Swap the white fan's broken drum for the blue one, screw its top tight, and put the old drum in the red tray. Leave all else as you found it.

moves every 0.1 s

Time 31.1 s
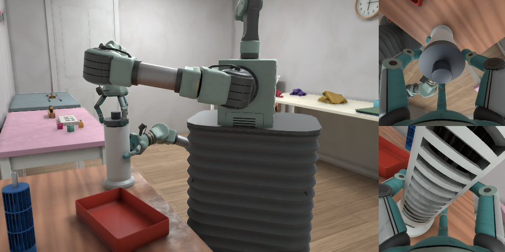C513 R429596537431514429428500570090t500427644i535525646m465527646e533608600 L433562533500600500403500474083t500550646i543474646m458475646e443511464

L501499499500430500500
L501499499500430500500
L501499499500430500500
L501499499500430500500
L501499499500430500500
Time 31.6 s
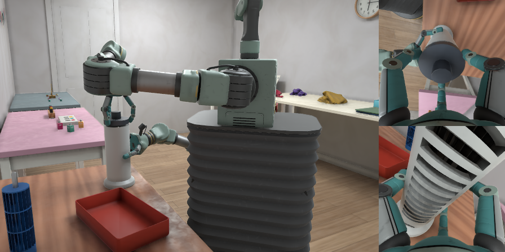C513 R429596537431514429428500570090t500427644i535525646m465527646e534608600 L433562533500600500473500404083t500550646i543474646m458475646e442518465

L501499499500432500500i456528481m544524481
L501499499500442500500
L501498499500455500500e499514506
L502495499500473500500
L502493499500487500500
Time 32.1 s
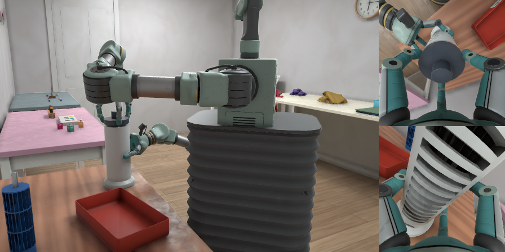C513 R429596537431514429428500570090t500427644i534525646m465526646e534608600 L434562533501600500542500409083t500550646i543475646m458475646e441524467

hold
L501495499
hold
hold
hold
Rt500539502i481475491m516474492 L501494500
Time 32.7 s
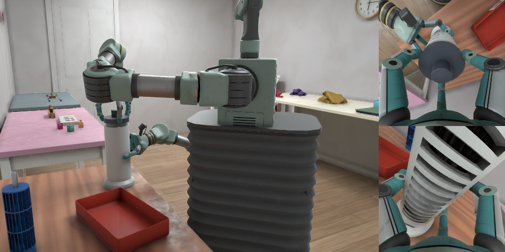C513 R429596537431514429428500570090t500427644i534525646m465526646e534608600 L434560533501600500543500410083t500550646i543475646m458475646e441523467

Rt500513503i493492499m506493499 L501488500
Rt500499500i501500500m499500500 L501477500
Rt500498499i502501500m498501500 L501468500
Rt500498499i503501500m497501500 L499460497
Rt500498500i504501500m496501500 L496458494
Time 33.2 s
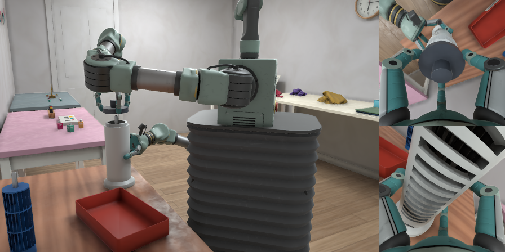C513 R429596537431514429428500570097t500423643i536527646m463528646e534608600 L433549533500600500543500410083t500550646i543475646m458475646e442516467

Rt500496501i519508500m479507500 L489467487
Rt500491501i526511500m474510500 L483482480
R502499498t500496503i530513500m471512500 L475503471
Rt500499503 L470519466
Rt500501502m490504500 L467532463
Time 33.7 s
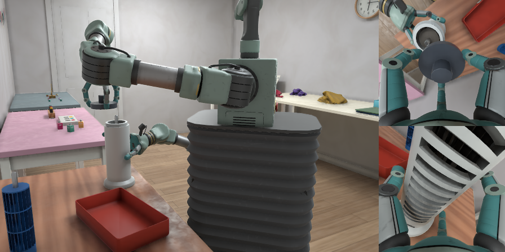C513 R429596537431514429428500570142t500416646i570541647m431541646e534608600 L424547523501600500543500410083t500550646i543475646m458475646e443510460

Rt500501501 L467540463500500501500
Rt500502500 L469545465
L471548467
Rt500501500 L473551471
L476553473
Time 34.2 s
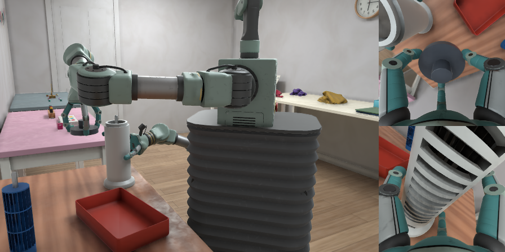C513 R429596536431514429428500570142t500418646i571542646m429542647e534608600 L410568508500600500543500410083t500550646i543475646m458475646e443523449

L479556477
L482558480
L485560483
L488562486
L492563489
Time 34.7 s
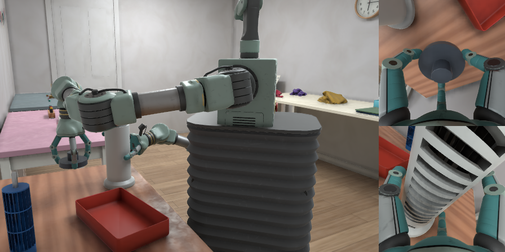C513 R429596536431514429428500570142t500418646i571542646m429542647e534608600 L402594500500600500543500410083t500550646i544475646m458475646e445538445

L494562492
L497558495
L498551498
L500540499
L500530500
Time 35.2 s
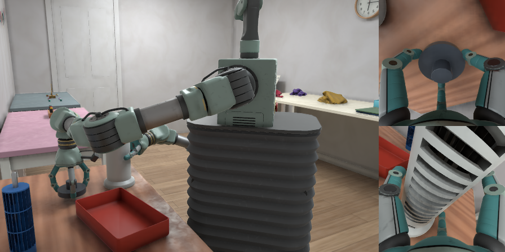C513 R429596536431514429428500570142t500418646i571542646m429542647e534608600 L401616499500600500543500410083t500550646i544475646m458475646e448553446

L501520500
L501514500
L501507500
hold
hold
hold
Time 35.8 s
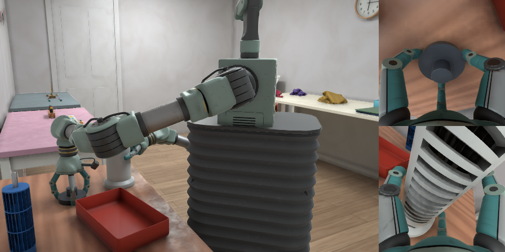C513 R430596536431514429428500570142t500418646i571542646m429542647e534608600 L400622499500600500543500410083t500550646i544475646m458475646e449556447

Lt500481497i476515495m524513495
Lt500501500i500500501m500500501
L502499500500501500500t500502500i501499500m499499500
Lt500503500i502499500m498499500
Lt500503500i502499500m497498500
L501499500t500507500i506497500m493496500
L501494500i508495500m490495500
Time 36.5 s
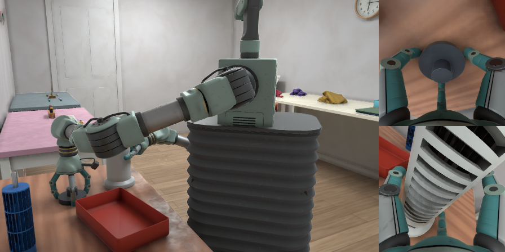C513 R429596536431514429428500570142t500418646i571542646m429542647e534608600 L401622499500600500542500409095t500557646i548472647m453472647e449556447

L501488500i508495500m490495500
L501477500i503498500m494498500
L501470500t500500501m499500500
L501470501i498501500m502501500
L501477500m502501500
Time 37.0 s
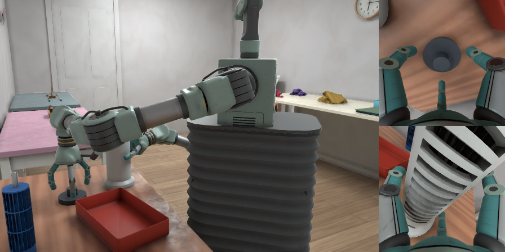C513 R430596536431514429428500570142t500418646i571542646m429542647e534608600 L401613499500600500542500409105t500560647i553469647m447469647e448552446

L501486500
hold
hold
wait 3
L502498501
L502498502
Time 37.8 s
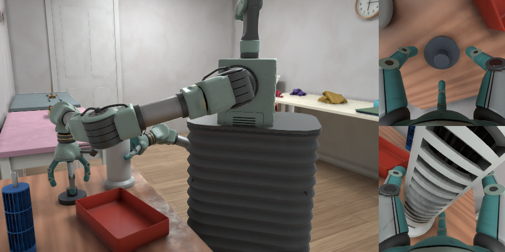C513 R429596536431514429428500570142t500418646i571542646m429542647e534608600 L401611499500600500542500409104t500560647i552470647m448470647e447550445

hold
hold
hold
L501492500t500497500i497502500m504502500
L501485500500501500500t500490500i490506500m510506500
L501471500t500490500i490506500m510506500
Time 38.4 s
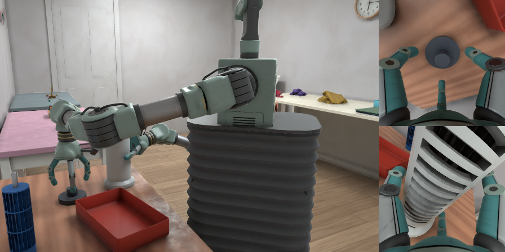C513 R429596536431514429428500570142t500418646i571542646m429542647e534608600 L401609499500600500542500409097t500557647i549472647m451471647e447549445

L502460501500502500500t500492500i490506500m510506500
L503446503500502500500t500495500i490506500m510506500
L505437505500503500500t500496500i490506500m510506500
L507431506499503500500t500493500i490506500m510506500
L509429508499503500500t500489500i489506500m510506500
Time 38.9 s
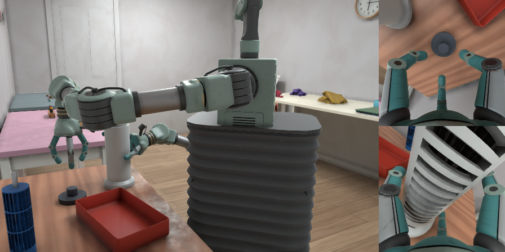C513 R429596536431514429428500570142t500418646i571542646m429542647e534608600 L402588500500600500539500408067t500546647i534480647m466480647e445536444

L512430511500503500500t500488500i495503500m504503500e496459509
L515431515500504500500t500487500i495503500m504503500e497459512
L519433518500504500500t500494500m503502500e498461515
L521434522500504500500m502501500
L526439526500503500500t500493498i489506497m511506497
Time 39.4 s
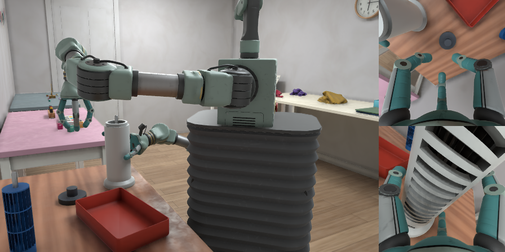C513 R429596536431514429428500570142t500418646i571542646m429542647e534608600 L408559506500600500534500406046t500532647i527485647m473485647e444518448

L530443531500503500500t500498500i499500500m501500500
L535449536500503500500t500499500
L539456540500504500500e504465530
L541466542
L541476542500503499500
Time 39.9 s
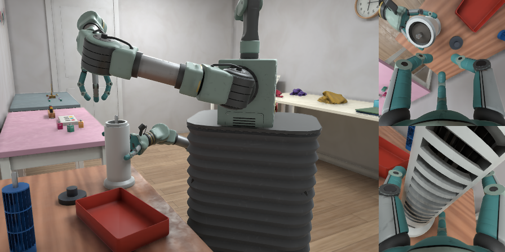C513 R429596537431514429428500570142t500418646i571542646m429542647e534608600 L420539519499600500530500405043t500530647i525485647m474485646e445502459

L536494536500503499500
L529511529500503500500
L519529518500503500500
L511537510
L505534504
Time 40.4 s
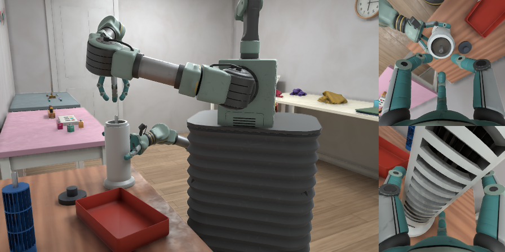C513 R430596537431514429428500570142t500418646i571542646m429542647e534609600 L433541533499600500526500403043t500530647i526485647m474485646e444506467

L503525501
L501513500
hold
L501500499
hold
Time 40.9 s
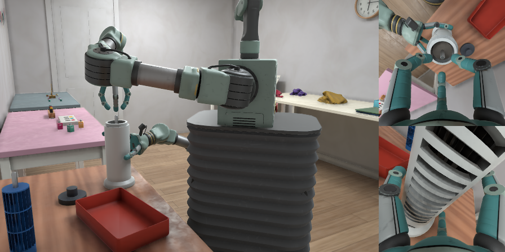C513 R430596537431514429428500570142t500418646i571542646m429542647e534609600 L433550533500600500525500403043t500530647i526485647m474485646e443512467

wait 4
L501499499
hold
hold
L501504499t500495500i496503500m504502500
L501509499
L501519499t500495500i496503500m504502500
L501524499t500495500i495503500m504503500
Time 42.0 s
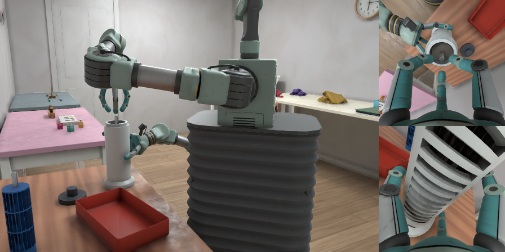C513 R430596537431514429428500570142t500418646i571542646m429542647e534609600 L433553533500600500525500403035t500525647i522487647m477487647e442514466

L502524499t500495500i495502500m504503500
L501518499t500495500i495502500m504503500
L501510500t500495500i495503500m504502500
Lt500495500i496503500m504502500
L502500500t500495500i495503500m504502500
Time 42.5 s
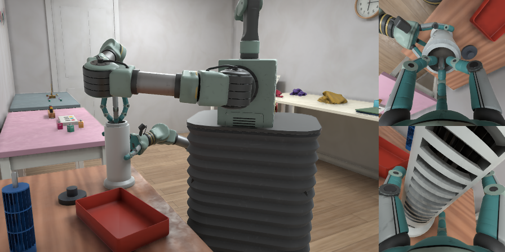C513 R429596537431514429428500570142t500418646i571542646m429542647e534609600 L433561533500600500525500403021t500518647i516491647m483490647e442519466

Lt500495500i495503500m504502500
Lt500495500i495503500m505502500
Lt500495500i495503500m505502500
Lt500495500i495503500m505503500
Lt500500499i499500500m505503500
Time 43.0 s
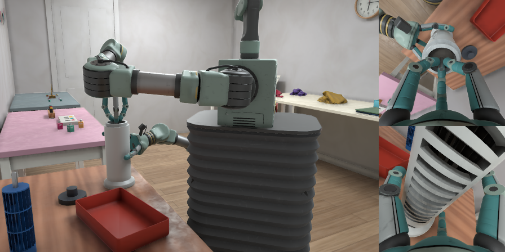C513 R430596537431514429428500570142t500418646i571542646m429542647e534609600 L434561533500600500525500403009t500512647i511493648m488493647e442519466

L501495499t500496498i494504497m504503498
L501490499t500490494i487508491m511507492
L501478500t500486493i483510489m514508490
L501467500
L501456500i485509491
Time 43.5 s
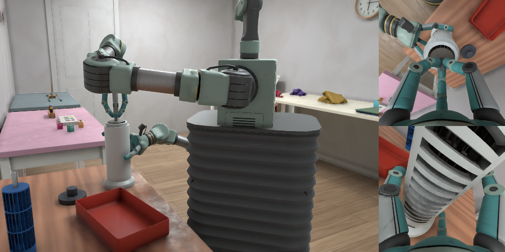C513 R429596537431514429428500570142t500418646i571542646m429542647e534609600 L433555533500600500525500403006t500511646i509494647m490494646e442515466

L501449500t500486493i483511489m515508490
L501444500t500485492i481512487m517510489
L502442500t500484491i479513485m519511487
L502442500
L502443500t500484491
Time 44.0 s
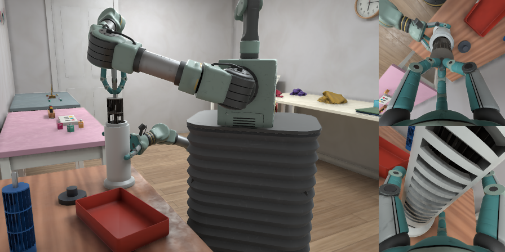C513 R430596537431514429428500570142t500418646i571542646m429542647e534609600 L433532533500600500525500403006t500510646i509494647m490494646e446497468

L501443499
L501443499
L502444497
L502446494
L502457486
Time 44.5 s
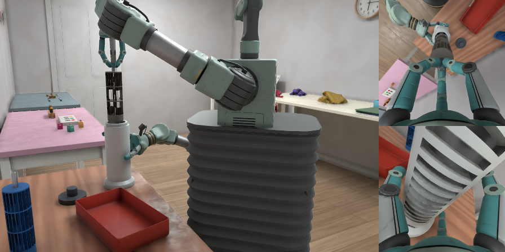C513 R430596537431514429428500570142t500418646i571542646m429542647e534609600 L434509532500600500525500403006t500510646i509494647m490494646e455478472

L502470476e517475486
L502490463e508488468
L501505453
L502519445
L502526441i480514485m519510487
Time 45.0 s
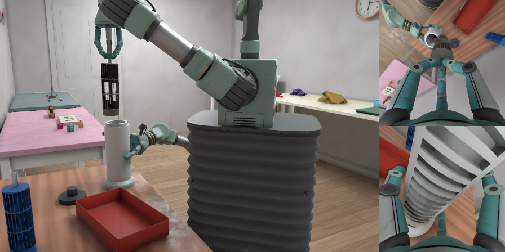C513 R430596537431514429428500570142t500418646i571542646m429542647e534608600 L434505517500600500525500403006t500510646i509494647m490494646e459474458

L503529440
L503529440
L503530441
L503530442
L503534444
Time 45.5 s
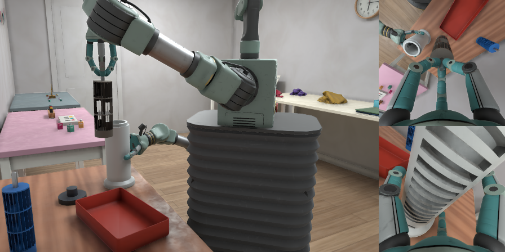C513 R429596536431514429428500570142t500418646i571542646m429542647e534608600 L434518492499600500525500403006t500510646i509495647m490494646e459485431

L502539448
L502545454
L502551461
L502555471
L502556480
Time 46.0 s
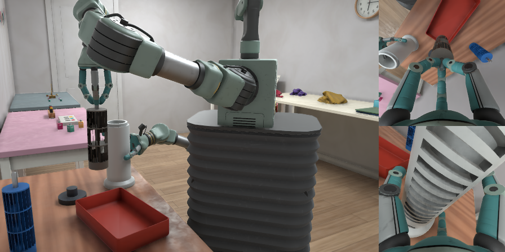C513 R429596536431514429428500570142t500418646i571542646m429542647e534608600 L434538472500600500525500403006t500510646i509495647m490494646e464501412

L502550489
L502542494
L502530498
L502519500
L502509501
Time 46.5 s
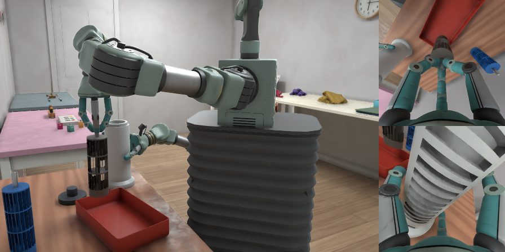C513 R429596536431514429428500570142t500418646i571542646m429542647e534608600 L434556469500600500525500403006t500510646i509495647m490494646e465512407

hold
hold
hold
hold
hold
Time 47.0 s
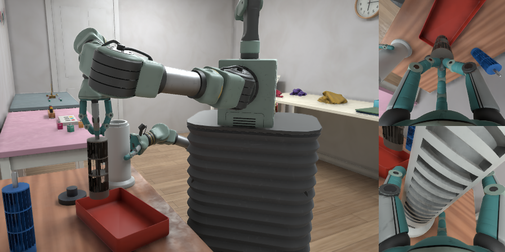C513 R429596536431514429428500570142t500418646i571542646m429542647e534608600 L434557469500600500525500403006t500510646i509495647m490494646e465512407

L501498501
hold
L501498502
hold
hold
hold
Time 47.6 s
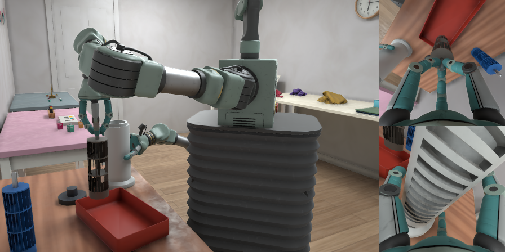C513 R429596536431514429428500570142t500418646i571542646m429542647e534608600 L434557469500600500525500403006t500510646i509495647m490494646e465512408

L502503500
L502510500i480514485m518510488
L502522500
L501531501
L501533501
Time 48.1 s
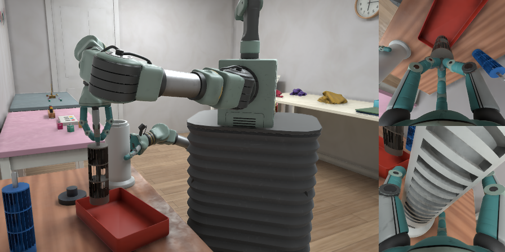C513 R429596536431514429428500570142t500418646i571542646m429542647e534608600 L434562469500600500525500403006t500510646i510495647m490494646e465516407

L501529501
L502521501
L502514501
L502507500
hold
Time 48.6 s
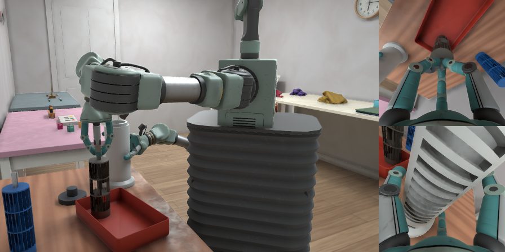C513 R429596536431514429428500570142t500418646i571542646m429542647e534608600 L435573469500600500525500403006t500510646i510495647m490494646e465521406

hold
hold
L501499501500501500500t500487494i484511490m514508492
Lt500496498i494504497m505503498
Lt500501500i501500500m499500500
L501498501500501500500t500502500i502499500m498499500
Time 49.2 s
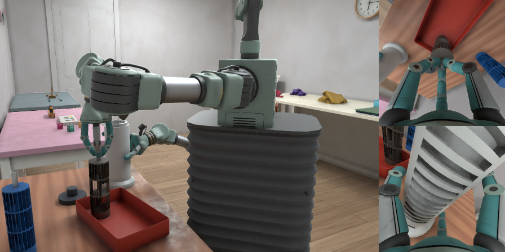C513 R429596536431514429428500570142t500418646i571542646m429542647e534608600 L434573469500600500524500403008t500512647i510494647m489494646e465521406

L501494501t500503499i503499499m497498499
L501488500t500504499i503498499m497498499
L501475500t500512500i511494500m490494500
L500463499500499500500t500516500i514492500m486492501
L495453493500497500500
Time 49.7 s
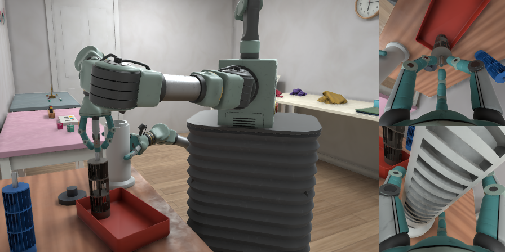C513 R429596536431514429428500570142t500418646i571542646m429542647e534608600 L434567469500600500524500403029t500523647i519489647m480488646e465518406

L488450484500496500500t500507500m494497501
L478457471500496500500m498499500
L470468460500496500500
L464480452499495500500
L461487449499495500500
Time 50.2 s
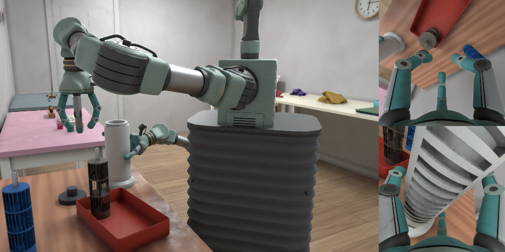C513 R430596536431514429428500570142t500418646i571542646m429542647e534608600 L424551456500600501530501405044t500530646i526485647m474485647e468510404

L460491448499496500500
L460492448499496501500
L460493448499496501500
L461497450499496501500
L465507455499496501500
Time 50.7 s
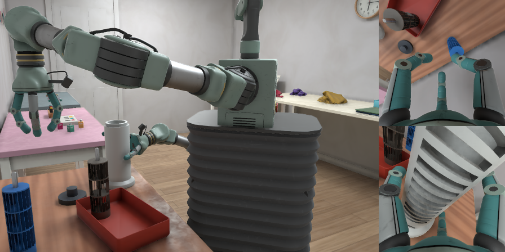C513 R429596536431514429428500570142t500418646i571542646m429542647e534608600 L406548434501600500536500407044t500530646i526485647m474485647e468507405

L471520463499496501500
L481532475499496501500
L490537486500496501500
L497532494
L500522498
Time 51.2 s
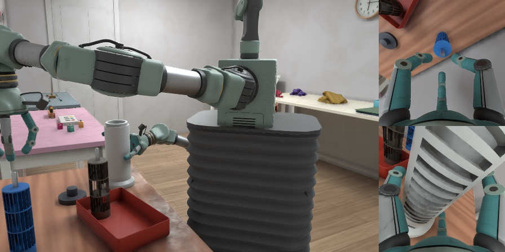C513 R429596536431514429428500570142t500418646i571542646m429542647e534608600 L398561423500600500541500409044t500530646i526485647m474485647e466513406

L501511501
hold
hold
hold
hold
L502502500t500495500i496502500m504502500
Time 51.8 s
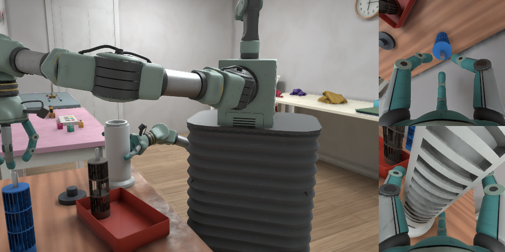C513 R429596536431514429428500570142t500418646i571542646m429542647e534608600 L397564423500600500541500409044t500530646i526485647m474485647e466514406

L502508501
L502517501t500495500i496502500m504502500
L501524501t500495500i496502500m504503500
L501523500t500495500i496502500m504503500
L501518501t500495500i496502500m504503500
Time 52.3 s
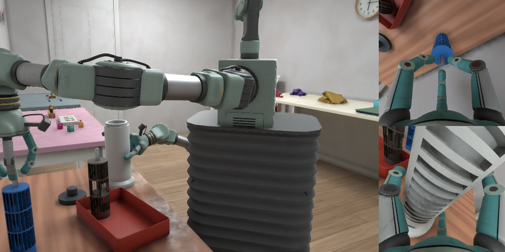C513 R429596536431514429428500570142t500418646i571542646m429542647e534608600 L397572423500600500541500409029t500522646i520488647m480489647e466518405

L502509501500500500500t500495500i496502500m504502500
Lt500495500i496502500m505502500
Lt500495500i496503500m505502500
Lt500495500i496503500m505502500
Lt500495500i496503500m504503500
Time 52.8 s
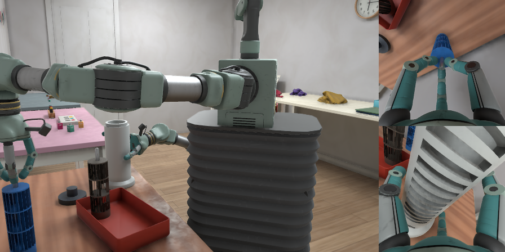C513 R429596536431514429428500570142t500418646i571542646m429542647e534608600 L398574423500600500541500409015t500514647i515492647m486492647e466520405

Lt500495500i495502500m504503500
Lt500495500i495502500m505503500
Lt500495500i495502500m505503500
Lt500499499i498501499m502501499
Lt500493496i491506494m509506494
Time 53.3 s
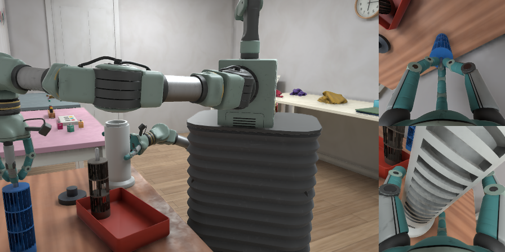C513 R429596536431514429428500570142t500418646i571542646m429542647e534608600 L398574423500600500541500409008t500510647i512493648m489493648e466520405

L501495501t500488492i484510489m517510488
L501489501t500484490i480512486m521512485
L501478501m520511486
L502468502t500485492i481511487
L503455506t500486492
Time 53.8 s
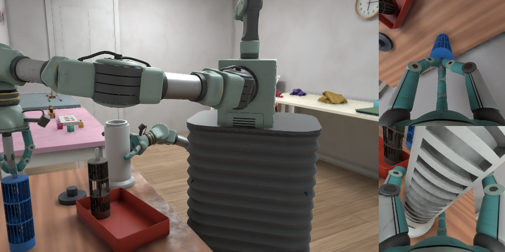C513 R429596536431514429428500570142t500418646i571542646m429542647e534608600 L398567423500600500541500409005t500509646i511494646m490494646e466517405

L505445511499501500500
L508439520
L510439529500502500500
L514443540
L516449547
